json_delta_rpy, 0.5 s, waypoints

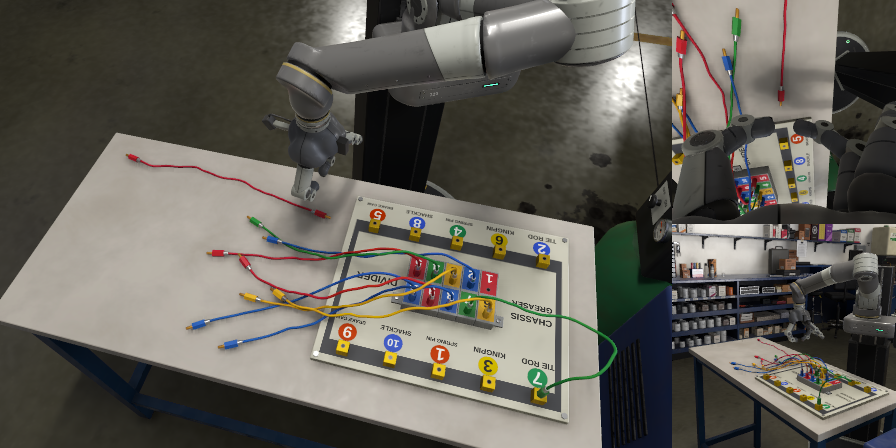R 267 -300 122, -4 3 -100, -78 62 5, 22, tips 0 -24 158, 30 125 157, 0 22 160, -30 125 157. Base. Camera 910 -408 919, -55 12 -83, 22 97 0

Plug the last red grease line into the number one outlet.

{"arm": {"position": {"x": -4.5, "y": -1.8, "z": -94.2}, "rotation": {"roll": 0.2, "pitch": 0.1, "yaw": -1.4}, "grip": 0.14, "thumb": {"thumb_x": 0.0, "thumb_y": 0.1, "thumb_z": 0.1}, "index": {"index_x": 0.0, "index_y": -0.6, "index_z": 0.0}, "middle": {"middle_x": 0.0, "middle_y": 0.3, "middle_z": -0.3}, "ring": {"ring_x": 0.0, "ring_y": 0.0, "ring_z": -0.1}}}
